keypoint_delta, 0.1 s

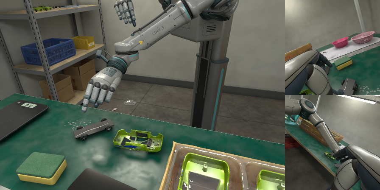R -44 111 878, 29 92 -27, -1 -28 -96, 93, tips 15 -10 122, 21 103 119, 4 105 123, -13 105 119, -28 101 98. L -166 297 484, -40 87 -29, 16 38 91, 40, tips 15 -7 122, 15 -88 122, 7 -36 86, -8 -31 78, -18 -32 70. Camera 392, -2 48 88, 100 3 0

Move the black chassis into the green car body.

R500500500 L500504500490498508507502495t500500500i500499500m500500499r500501499l500500500
